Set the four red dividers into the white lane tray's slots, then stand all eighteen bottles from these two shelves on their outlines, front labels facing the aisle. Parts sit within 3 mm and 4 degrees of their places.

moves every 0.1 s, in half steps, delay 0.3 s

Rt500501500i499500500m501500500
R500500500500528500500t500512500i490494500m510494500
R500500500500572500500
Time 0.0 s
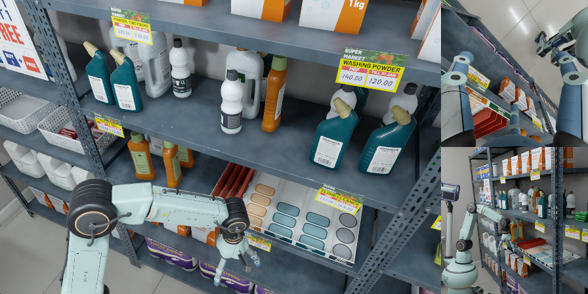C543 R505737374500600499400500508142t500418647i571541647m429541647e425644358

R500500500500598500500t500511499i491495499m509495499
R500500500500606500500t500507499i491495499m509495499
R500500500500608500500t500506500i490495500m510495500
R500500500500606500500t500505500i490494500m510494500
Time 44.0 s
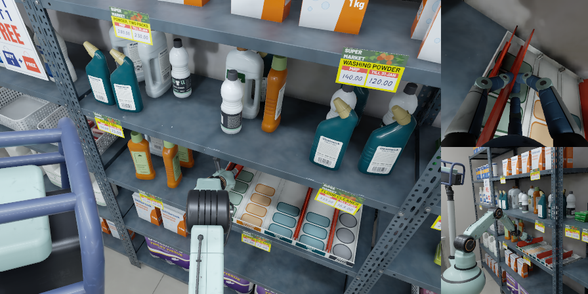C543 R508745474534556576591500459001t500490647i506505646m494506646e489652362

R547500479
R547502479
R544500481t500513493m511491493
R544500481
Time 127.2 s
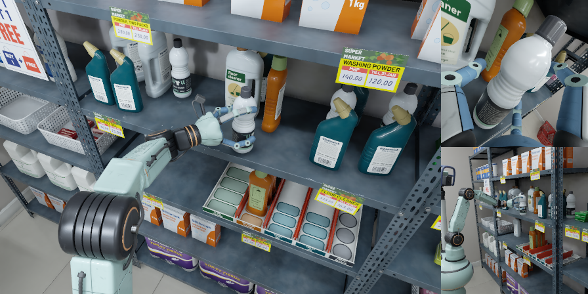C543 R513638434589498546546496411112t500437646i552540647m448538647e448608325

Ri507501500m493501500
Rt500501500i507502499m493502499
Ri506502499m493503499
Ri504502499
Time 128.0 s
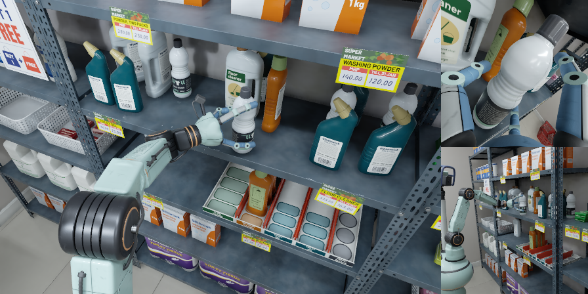C543 R514639434589498546546495411127t500447646i570541647m430541647e448608325

R451498472496500498500t500502500
R462500482490500495500
R475500493483498492500
R482500500475498487500
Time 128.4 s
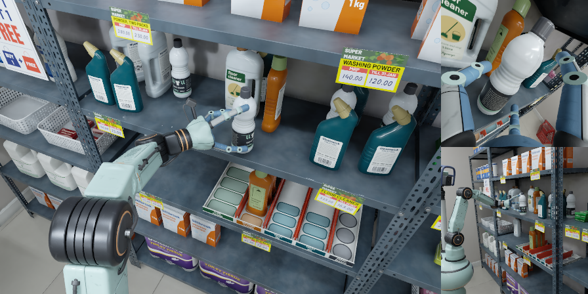C543 R506639429589498546546495411127t500449646i571541647m429541647e446606321

R482498502469498485500
R483498506468496482500
R485498508468496482500
R487498509468496482500
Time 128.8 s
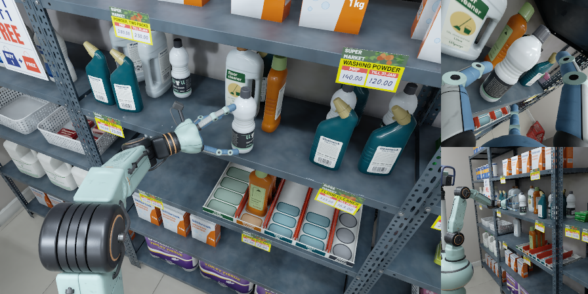C543 R499639427588498547546481413127t500450646i571541647m429541647e444605318

R489496511468494482500
R489496511470494483500
R489498513470494481500
R491498513470494481500
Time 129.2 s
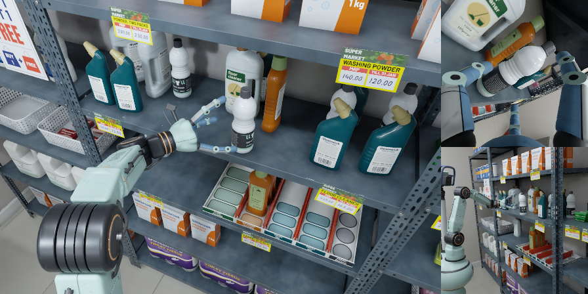C543 R496638428587499550544454423127t500450646i571541647m429541647e444605318

R493498513470496481500
R493496513470496481500
R493498513470494481500
R493498513470494481500
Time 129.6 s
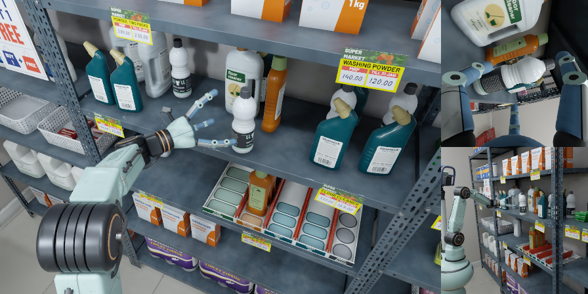C543 R493638431584498554538431438127t500450646i571541647m429541647e444605318

R493496513470494479500
R490496515470494479500
R492498515470494479500
R492498515470494479500
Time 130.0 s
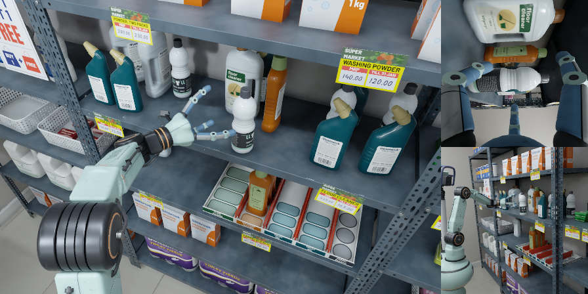C543 R492637434582499557528414457127t500450646i571541647m429541647e443605319

R494498515472494479500
R494498515472494479500
R494498515472494477500
R494498515472494477500
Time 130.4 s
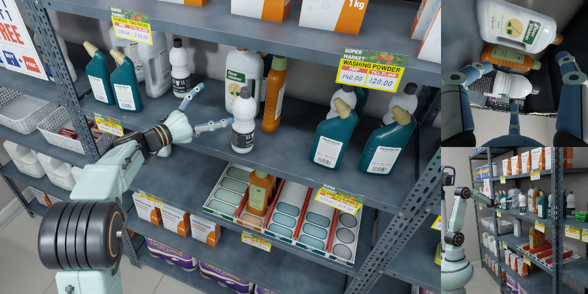C543 R490636438580499561514403480127t500450646i571541647m429541647e443606319

R496498516472494477500
R496498516472494477500
R496498516472494477500
R496496516474494477500
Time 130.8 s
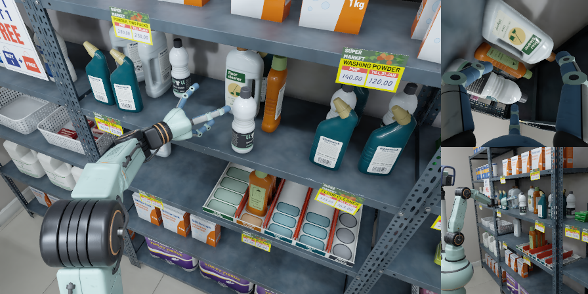C543 R488636441577499564497400502127t500450646i571541647m429541647e443606320

R498498516475494475500
R498498516475494475500
R498498518474492477500
R498498518475492475500
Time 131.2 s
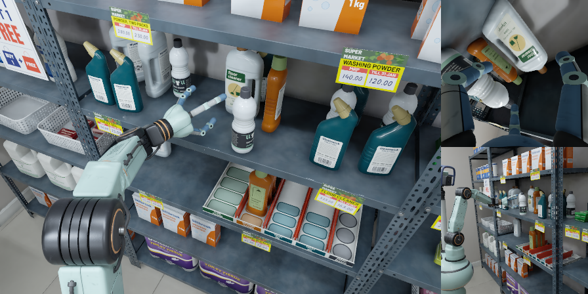C543 R488635445574499568479405522127t500450646i571541647m429541647e444607321

R498498518475494473500
R498498518475494473500
R498498518475494475500
R500498516475494473500
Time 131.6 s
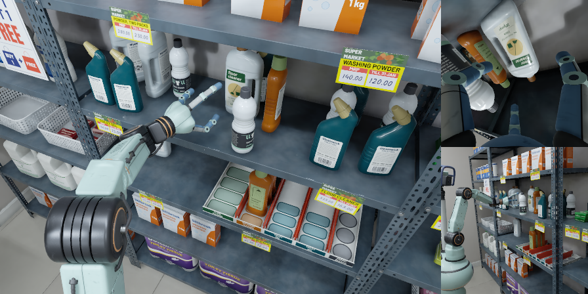C543 R487635449570499571460417538127t500450646i571541647m429541647e444607323

R500498516477494473500
R500498518477494473500
R500498518477494473500
R500498518477494473500
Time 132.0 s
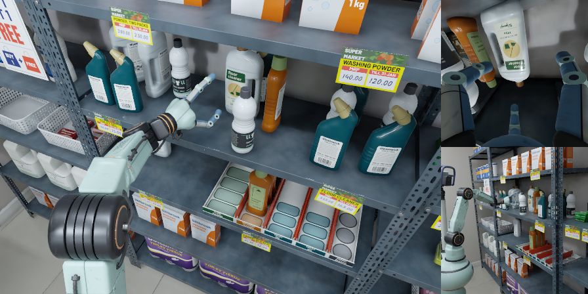C543 R487634453567499574442436551127t500450646i571541647m429541647e445608324

R502498518477494471500
R504498519477494471500
R508496519479494472500
R512498521481496474500
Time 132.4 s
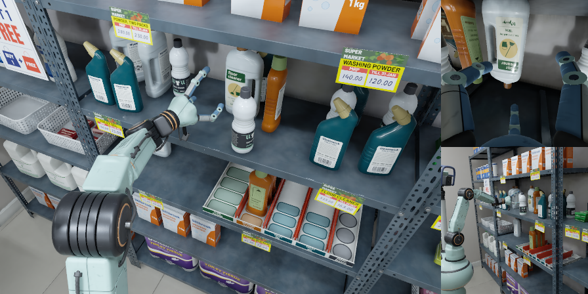C543 R487634456564499577431456557127t500450646i571541647m429541647e445609326

R514500522481496476500
R512498517484496480500
R511498511491498487500
R506500505497500494500
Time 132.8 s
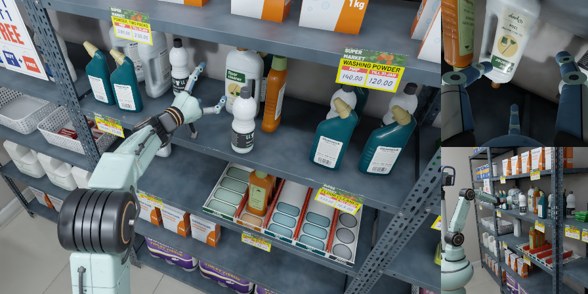C543 R488634461560499580421486560127t500450646i571541647m429541647e446610329

R500502502498500498500
hold
R500500500
Rt500486501i498499499m501499499
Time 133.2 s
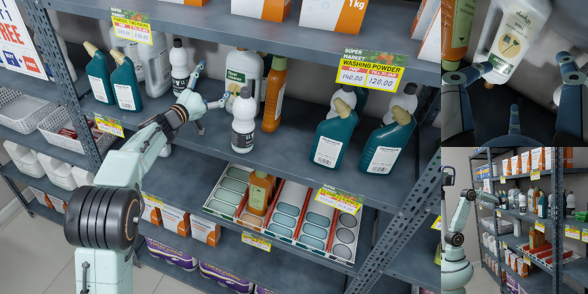C543 R491633464559499581419499559127t500450646i571541647m429541647e447611331

Rt500479500
Ri497498499m502499499
Ri495497500m504497500
Ri493496501m506497501
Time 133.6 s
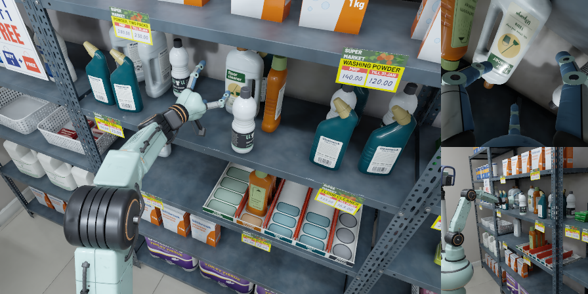C543 R491633464559499581419500559127t500448647i571541647m430541647e447611331

Rm506496500
hold
hold
Rm501500500
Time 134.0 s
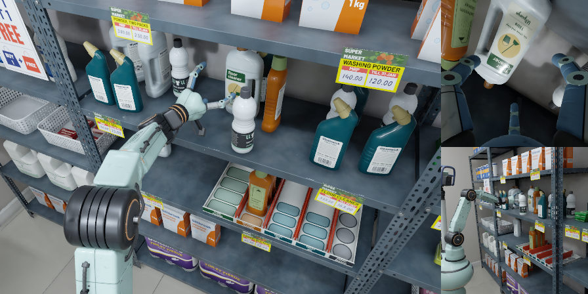C543 R491633464559499581419500559132t500429646i565537646m434538647e447611331

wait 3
R517498514
R533498528500498500500
R544498537
R546498539500498500500
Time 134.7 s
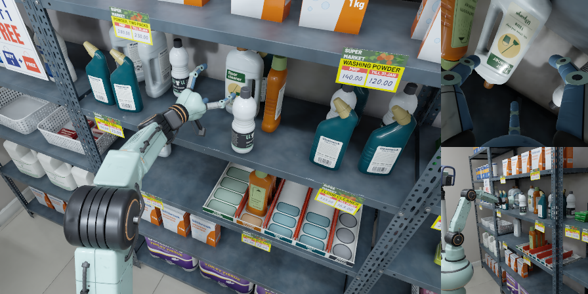C543 R491633464559499581419500559126t500429646i562536647m439536646e447611331

R540498539
R530498536
R525498531
R521500530
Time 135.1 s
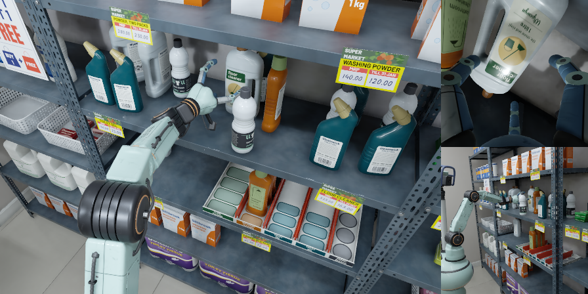C543 R499633472558500581419500558126t500429646i562536647m439536646e450615337

R519500528
R517500524
R511500513
hold
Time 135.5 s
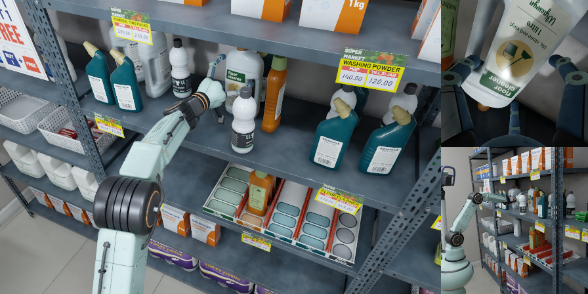C543 R505633479558500581419500558126t500429646i562536647m439536646e453620344

Rt500498500
Rt500496500
Rt500497500i492496500m509494500
Rt500503500i484491502m517490502
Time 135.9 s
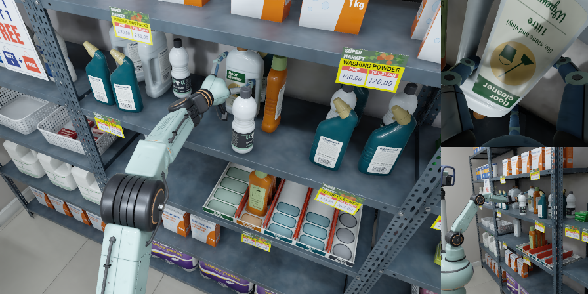C543 R508633482558499581419500558125t500430647i562536647m439536646e454623347

Rt500515501i485491501m516491501
Ri486492500m513492500
Ri485489499m515490499
Ri482485499m517486499
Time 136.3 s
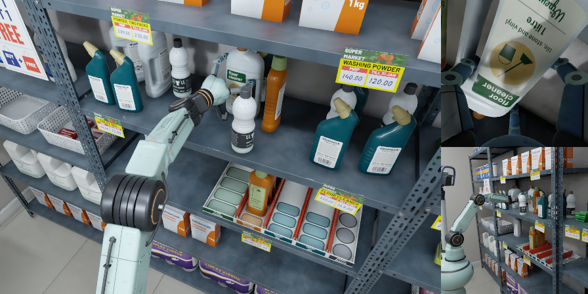C543 R508633482558499581419500558120t500429647i558534647m443533647e454623347

Ri483483498m517484498
Ri485481497m516482497
Ri487479497m514481497
Ri488478496m512480496
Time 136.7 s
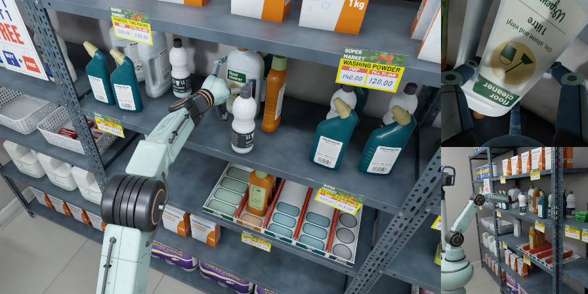C543 R508632482558499581419500558099t500433647i545529648m456529647e454623347

hold
hold
R502498498
R502494498
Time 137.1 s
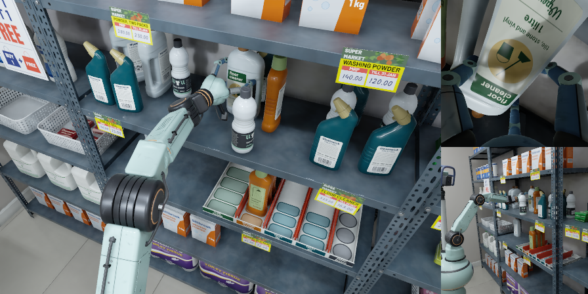C543 R507632482558499582418500558095t500429646i542524648m459524648e454623347

R502488500
R502480500
R500470498498498498500
R498464498
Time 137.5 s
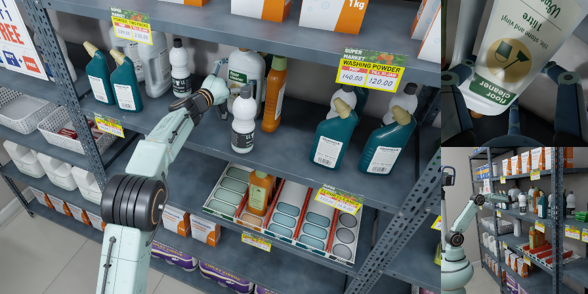C543 R508632482558500581419500558095t500427645i542523648m459522647e454623347

R498472496i498507499m493502499
Ri497510498m490503498
Ri496512497m487502498
Ri495503497m488496498
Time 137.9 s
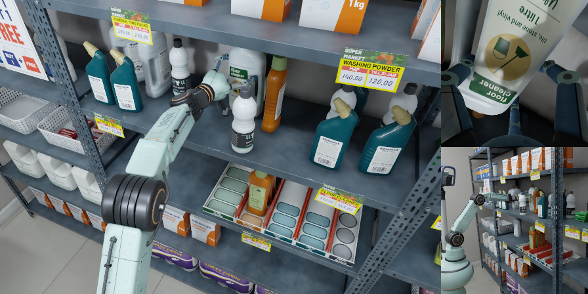C543 R508628483557500582418500557093t500426645i542520647m463522647e454622347

Ri495493499m492489499
Ri498483500m500482500
hold
R500496496498500498500i503489502
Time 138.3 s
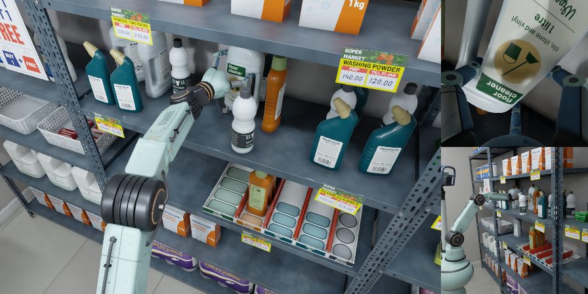C543 R508627483557500582418500557098t500436647i539534645m454531645e454622346

Rt500515502i503487503m497489500
Ri502485503m495490499
R498496496i501482502
Ri499481499m494490499
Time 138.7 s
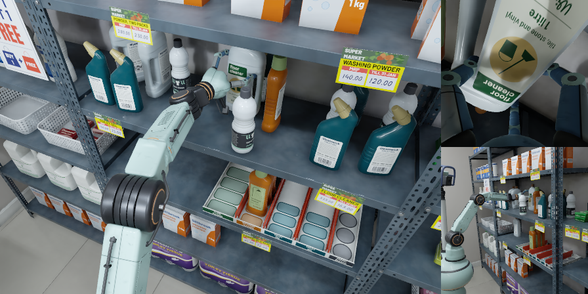C543 R508627483557500582418500557098t500430646i541527646m455526646e454622346

R489494487i496481496m494490499
R475494471498502496500
R455492451
R439492435
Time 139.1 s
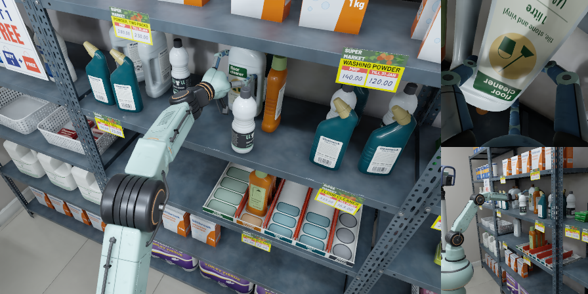C543 R508627482557500582418500557099t500429646i544523649m455526646e454622346

R430492424
R428494420
R430496420498502500500
R434496418
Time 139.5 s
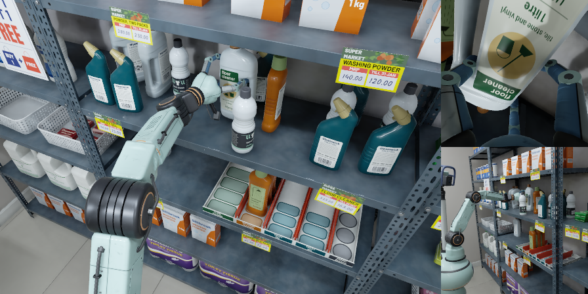C543 R499627473558500582418501558099t500429646i545522648m454526646e450615337

R441498415498502498500
R449500412
R457506413498502498500
R467516420
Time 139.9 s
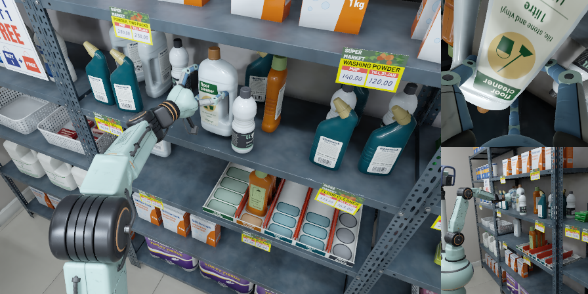C543 R483626456558500581419500558100t500429646i545521648m454526646e445606321

R473532435500502498500
R482546448500502496500
R490564461500502496500
R495580473500500496500
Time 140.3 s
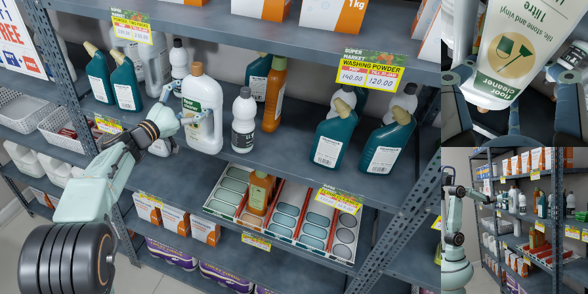C543 R474628439559500581419500559100t500429646i545521648m454526646e444602305

R500594482
R503602488
R505604492500500498500
R507604495
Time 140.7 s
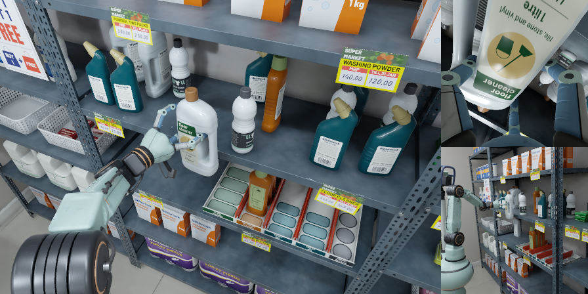C543 R471643428559497580420500559100t500429646i546521648m453526646e443601304

R509602495
R509598495
R508594499
R508590501500500496500
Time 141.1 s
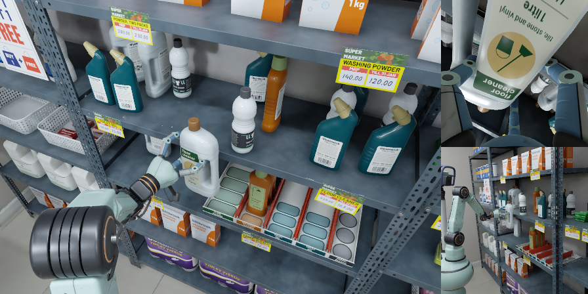C543 R471667427559497581419499559101t500428646i546521648m453526646e442605318

R510588505
R515588512
R518578520500498498500
R521566528
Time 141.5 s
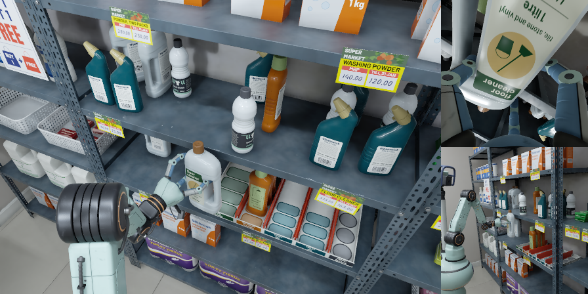C543 R473688427559496581419499559101t500428646i546521648m453526646e441614337

R528552541500498496500
R534538558500498496500
R542526573500496498500
R547514586
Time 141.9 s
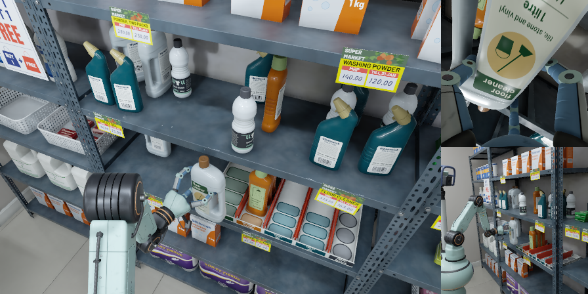C543 R477707431558495581419499558101t500428646i546521648m453526646e443627354

R550504590498496498500
R550500594
R550496592498496498500
R549496590498496498500
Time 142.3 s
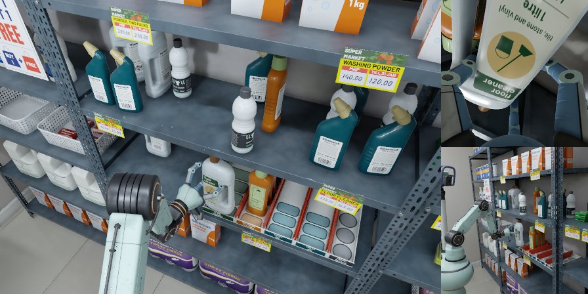C543 R486714447557494582418498557101t500428646i546521648m453526646e449638362

R545498585498496498500
R540504577
R535510570
R531520566498498498500
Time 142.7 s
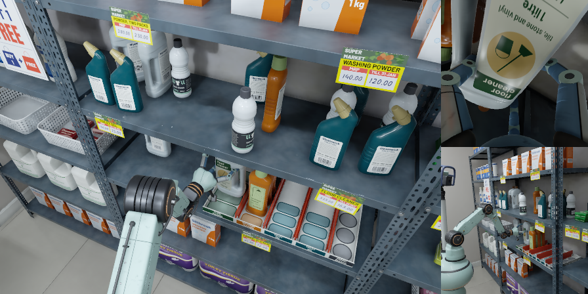C543 R498715468554494584416499555102t500428646i546521648m453526646e456647367

R524524557
R518518542
R511506525
R505496511
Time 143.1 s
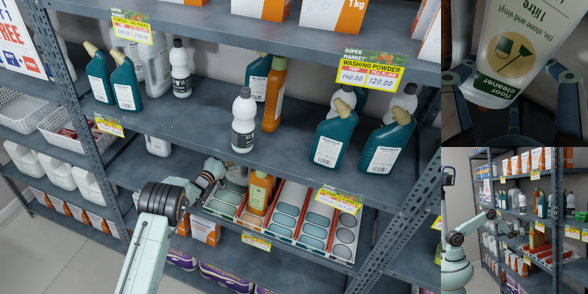C543 R506720484553494584416499553102t500428646i546521648m453526646e460660373

hold
R498492498
hold
R500494498498500496500
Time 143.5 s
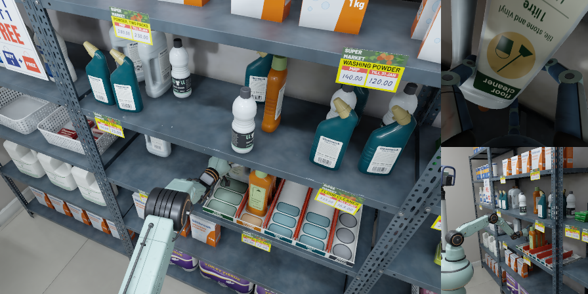C543 R509723491553495585415499553102t500428646i546521648m453526646e462668375

hold
hold
hold
hold
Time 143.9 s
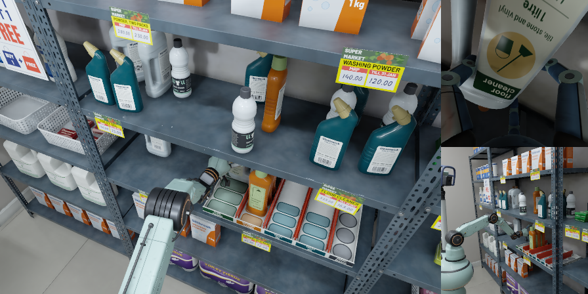C543 R509723491553495585415499553102t500428646i546521648m453526646e462668375

R500492500
hold
hold
hold
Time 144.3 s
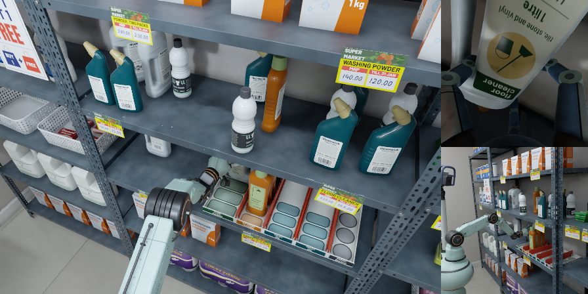C543 R509723491553495585415499553102t500428646i546521648m452526646e462668375

R494492497504496498500
R490492499508492501500
R494494503506494501500
R497500506504496500500
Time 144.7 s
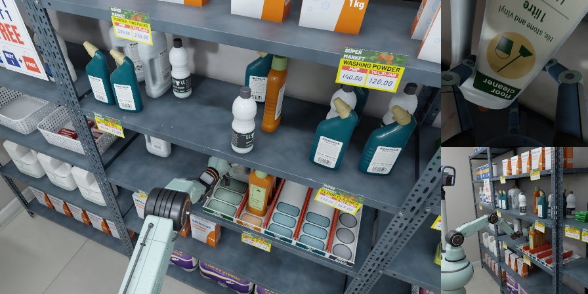C543 R509723491553495585415499553102t500428646i546521648m452526646e462668375

R501506508504496500500
R503512508
R502506504
hold
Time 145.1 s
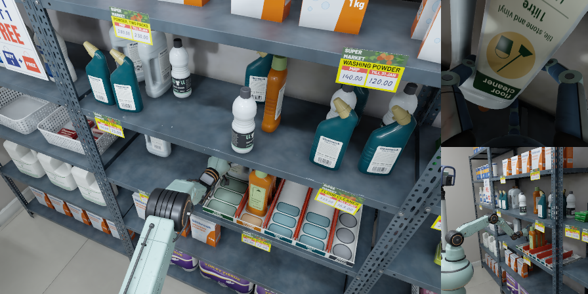C543 R508723492550491586413495549102t500428646i546521648m452526646e462669375

hold
hold
R500504500500500500500t500514502i496502499m498494499
Rt500505501i499501500m500498500
